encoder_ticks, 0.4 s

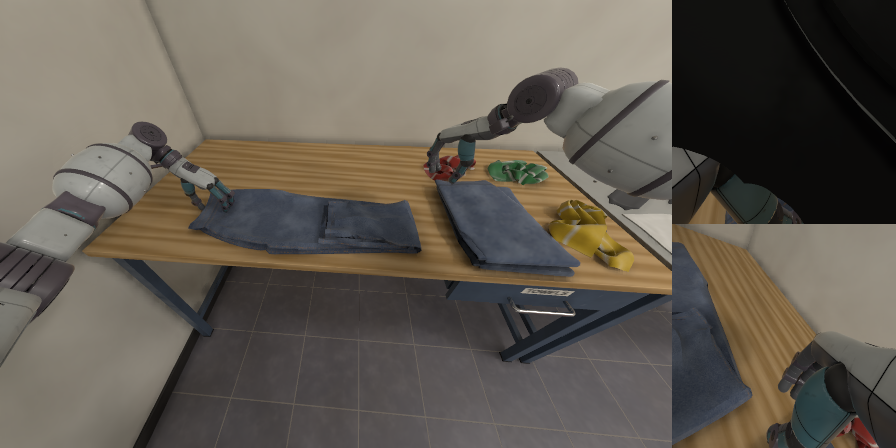R joints 111 56 -73 96 82 -62 4, 822 -254 978, 1 0 -100, 81 58 1, 45, tips 21 25 153, 29 91 155, 6 91 154. L joints 86 48 -37 58 97 -98 -87, 789 481 822, 0 -5 -100, -1 100 -5, 69, tips 21 -11 153, 30 -101 155, 6 -101 154. Torso joints 374. Base. Head 5 45. Camera 235 7 1327, 71 6 -71, 9 -100 0
3310,2681,1222,3142,2984,1344,2096,45,21,25,153,29,91,155,6,91,154,3024,2593,1632,2705,3152,938,1053,69,21,-11,153,30,-101,155,6,-101,154,374,0,0,2048,2105,2560

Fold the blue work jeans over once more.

3310,2679,1222,3141,2984,1344,2096,45,21,25,153,29,91,155,6,91,154,3020,2590,1632,2705,3152,941,1054,48,21,-18,153,30,-93,155,6,-94,154,374,0,0,2048,2105,2560
